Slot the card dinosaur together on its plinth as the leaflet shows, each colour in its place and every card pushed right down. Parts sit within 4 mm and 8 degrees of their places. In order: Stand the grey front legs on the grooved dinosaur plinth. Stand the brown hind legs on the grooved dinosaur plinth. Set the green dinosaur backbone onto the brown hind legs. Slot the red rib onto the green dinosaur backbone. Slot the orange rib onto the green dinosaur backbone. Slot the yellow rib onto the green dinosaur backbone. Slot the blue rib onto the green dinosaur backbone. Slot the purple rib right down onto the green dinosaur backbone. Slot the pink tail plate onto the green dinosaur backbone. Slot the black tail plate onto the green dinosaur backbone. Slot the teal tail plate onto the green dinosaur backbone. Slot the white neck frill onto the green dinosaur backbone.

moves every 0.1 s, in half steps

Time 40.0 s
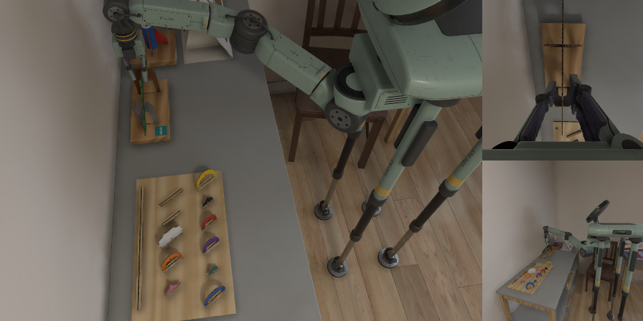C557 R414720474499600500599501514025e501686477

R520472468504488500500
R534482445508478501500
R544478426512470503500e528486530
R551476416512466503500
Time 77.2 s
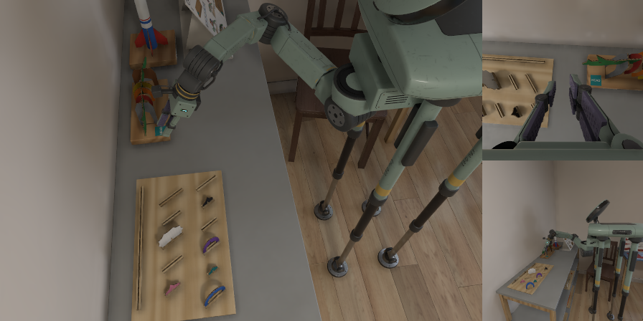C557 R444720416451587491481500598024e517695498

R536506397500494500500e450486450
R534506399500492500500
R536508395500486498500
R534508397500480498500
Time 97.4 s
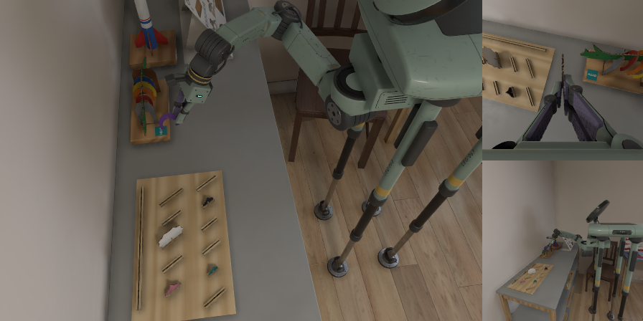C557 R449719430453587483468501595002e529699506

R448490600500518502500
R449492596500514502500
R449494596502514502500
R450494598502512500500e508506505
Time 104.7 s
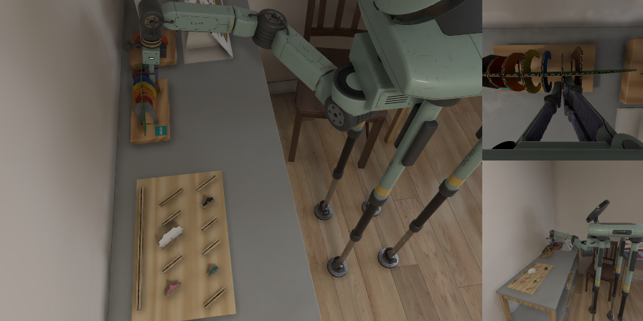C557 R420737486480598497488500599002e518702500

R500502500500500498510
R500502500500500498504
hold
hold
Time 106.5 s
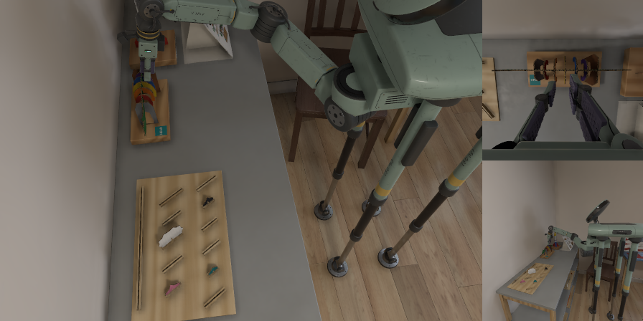C557 R422719470476597497487500599024e517693497

R520506394499498510500
R520508394497498510500
R520508392497498510500
R520506394497496510500
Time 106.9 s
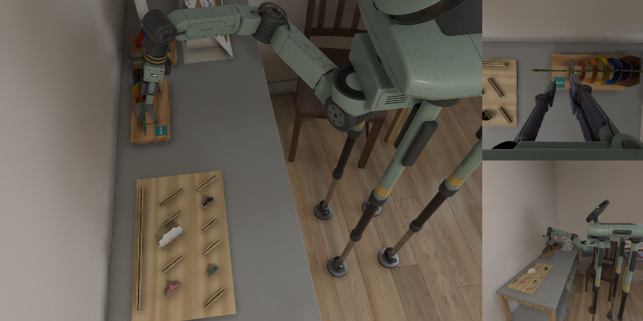C557 R426720448468595496486500599024e517694497

R519506390497496510500
R519506390497496510500
R517506390497496510500e470506474
R520506392497494510500e470504472
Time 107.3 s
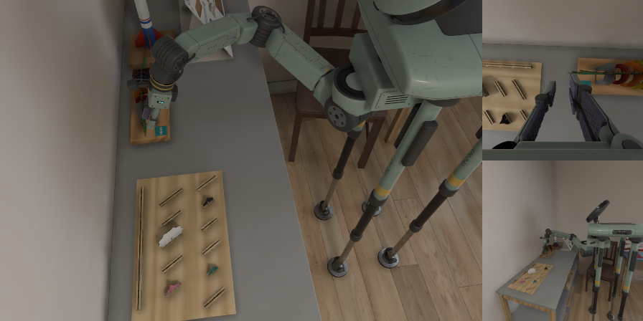C557 R430722424461592493483500599024e512694493

R519506392497494510500e469498468
R520504392497494510500
R518504394497492510500
R519506390497490512500
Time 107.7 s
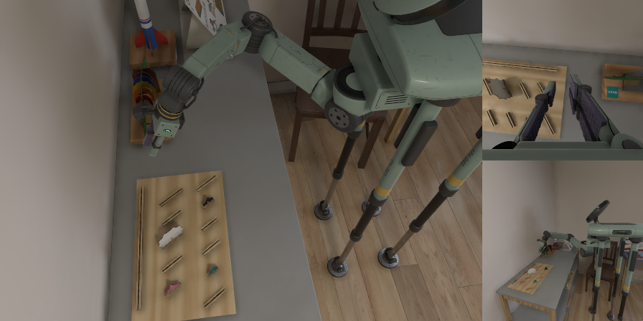C557 R434723401454588489478500598024e505693485

R518504392497488512500
R518500392497484510500
R518500392497480508500
R518504394496472506500
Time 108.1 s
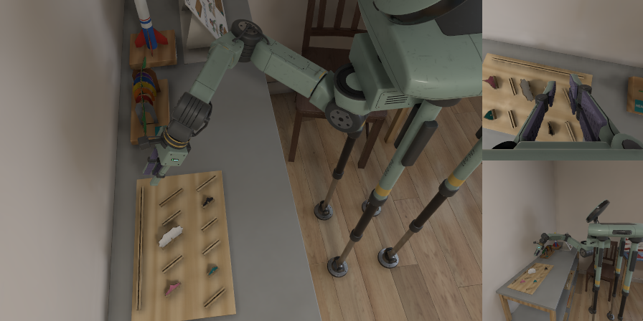C557 R438723378450584482466500594024e498691474

R518506394498466504500
R520512398500468500500
R524518394500470498500
R524524398500478498500e468520428
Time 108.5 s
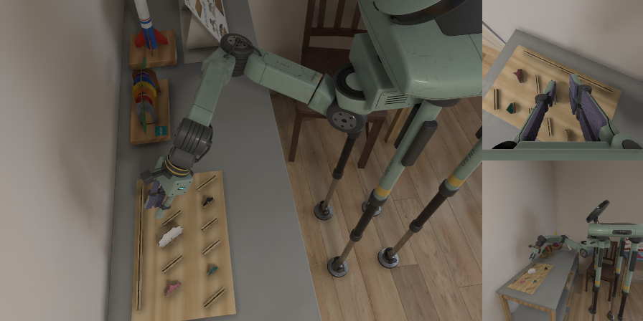C557 R442726355455585471446500584024e491693461

R524526396500482500500e472516424
R526528396500484500500
R524526398500488500500
R524526402498490500500
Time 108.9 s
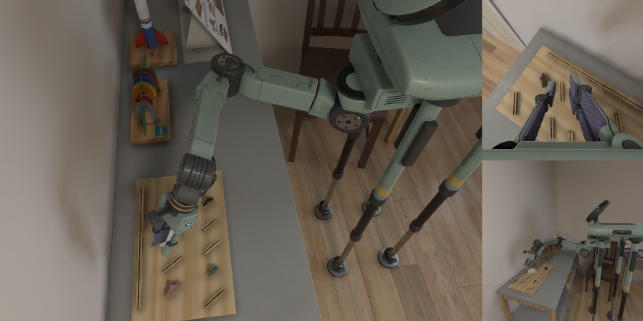C557 R447732333459585467437500578024e485695444

R523528406498490502500
R516526426
R510522451498496502500
R506520475
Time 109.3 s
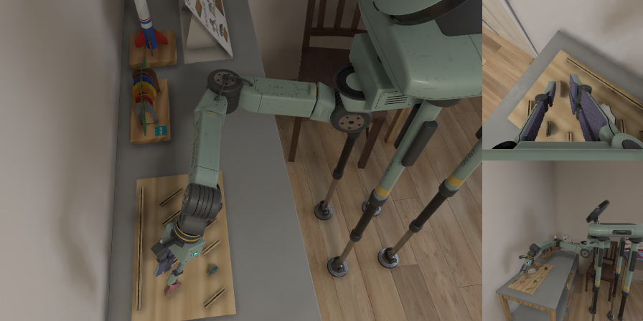C557 R450737319459584465434499575024e484697430

R502518494
R500514500
R500510502
hold
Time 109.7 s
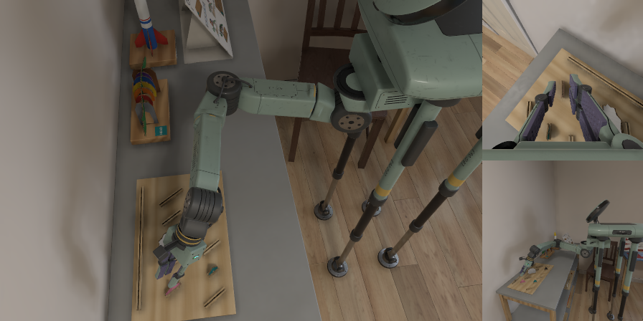C557 R451740319459584464434500575024e483699430

hold
hold
R500516500
R500534500
R500554500
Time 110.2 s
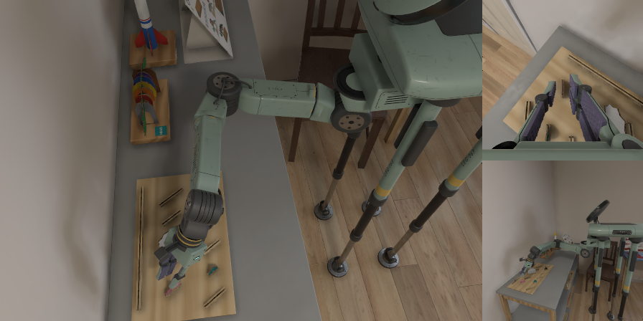C557 R451743319459584464434500575024e483701431

R500562500
R500552500
R500532500
R500514500
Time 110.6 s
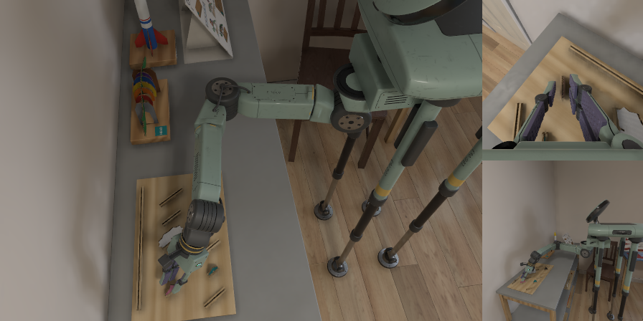C557 R451754319459584464434500575024e483706431

R500504500
hold
R500500500500500500476
hold
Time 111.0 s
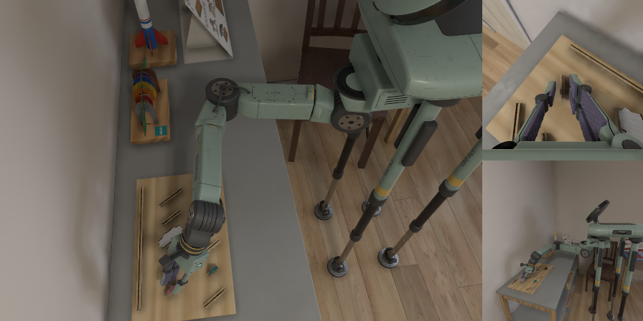C557 R451755319459584464434500575022e483706431

hold
hold
hold
hold
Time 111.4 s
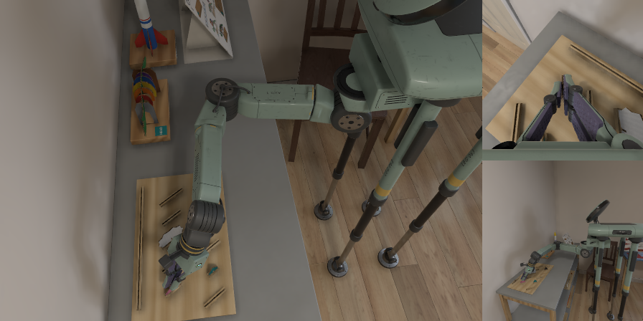C557 R451755319459584464434500575003e483706431

hold
hold
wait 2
R500488500
R500472500
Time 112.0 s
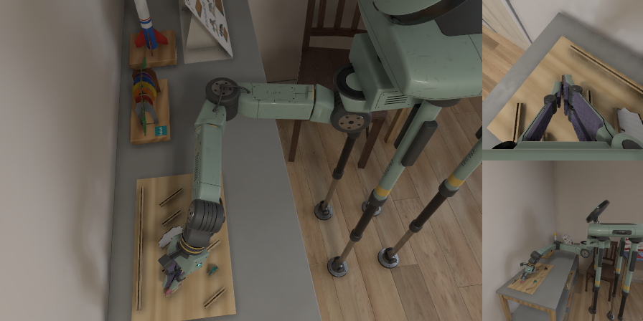C557 R451753319459584464434500575002e483706431

R500450500
R500440504
R497450518
R491468537500502498500
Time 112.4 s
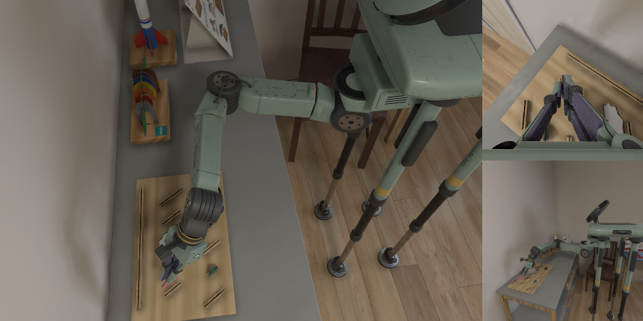C557 R450742321459584464434500575002e483700432

R483474566
R481470588502502498500
R478468600502502498500
R478468604502504498500
